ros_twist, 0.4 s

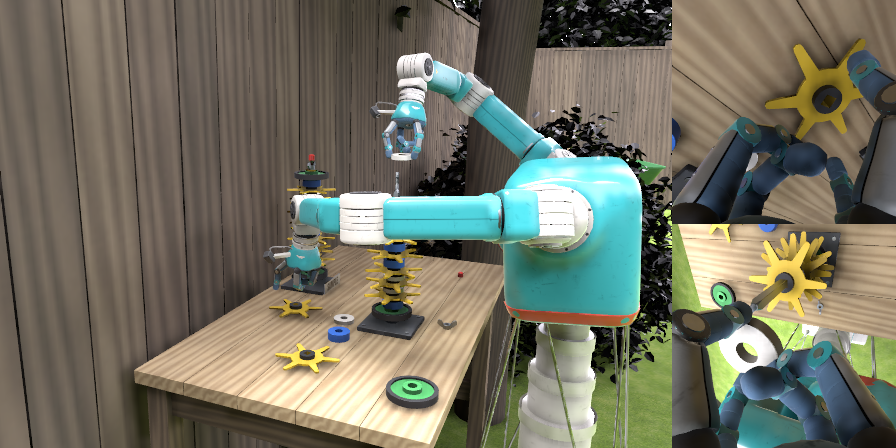R 390 31 400, -1 33 -94, -71 -67 -23, 8, tips 0 -39 124, -12 0 103, 0 -18 79, -42 0 124. L 598 158 75, 15 -13 -98, 99 10 14, 32, tips 0 63 123, -12 0 104, 0 17 78, -61 0 123. Base. Camera 24 1330 543, 37 -90 -22, -92 -39 1

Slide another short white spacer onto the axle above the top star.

right_twist: {linear: {x: -0.016, y: 0.058, z: 0.021}, angular: {x: 0.01, y: -0.01, z: 0.12}}
right_gripper: {position: 0.000}
right_thumb: {thumb_x: 0.000, thumb_y: 0.000, thumb_z: 0.000}
right_index: {index_x: 0.000, index_y: 0.000, index_z: 0.000}
right_middle: {middle_x: 0.000, middle_y: 0.000, middle_z: 0.000}
right_ring: {ring_x: 0.000, ring_y: 0.000, ring_z: 0.000}
left_twist: {linear: {x: 0.006, y: -0.045, z: -0.020}, angular: {x: 0.02, y: -0.01, z: 0.09}}
left_gripper: {position: 0.032}
left_thumb: {thumb_x: 0.000, thumb_y: 0.000, thumb_z: 0.000}
left_index: {index_x: 0.000, index_y: 0.000, index_z: 0.000}
left_middle: {middle_x: 0.000, middle_y: 0.000, middle_z: 0.000}
left_ring: {ring_x: 0.000, ring_y: 0.000, ring_z: 0.000}
cmd_vel: {linear: {x: 0.000, y: 0.000}, angular: {z: 0.000}}
